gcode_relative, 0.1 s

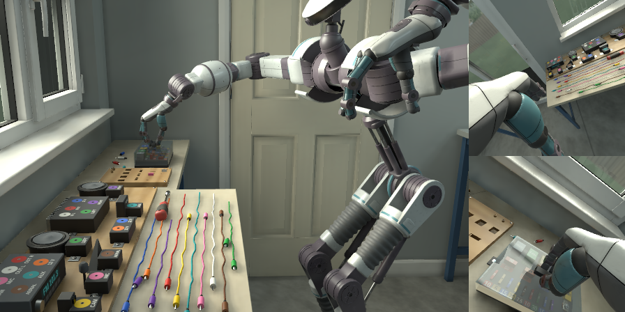R 654 -515 85, 0 1 -100, 96 -26 0, 8, tips 21 43 153, 30 71 154, 6 72 154. L 361 582 369, 0 0 -100, -100 0 0, 119, tips 22 14 152, 30 -130 154, 6 -130 154. Base. Camera 872 1302 487, -29 -93 -25, -96 30 0

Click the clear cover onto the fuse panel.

T1 G91 G1 X0.0 Y0.0 Z0.0 A0.0 B0.0 C0.0 S0.0
